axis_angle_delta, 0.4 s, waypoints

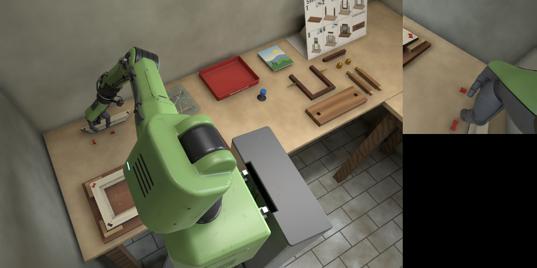R 230 -637 890, -3 8 -100, 100 9 -3, 15, tips 15 26 124, 15 68 125, 6 43 74, -10 40 66. Base. Camera 121 163 1922, -21 -50 -84, -93 38 1

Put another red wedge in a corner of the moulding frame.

position: -2.8 -1.4 -0.7; rotation: 0.11 0.16 -0.98 5.5; gripper: 1.5; thumb: 0.0 0.0 0.0; index: 0.0 -0.1 0.0; middle: 0.0 0.0 0.0; ring: 0.0 0.0 -0.1
base: 0.0 0.0 0.0
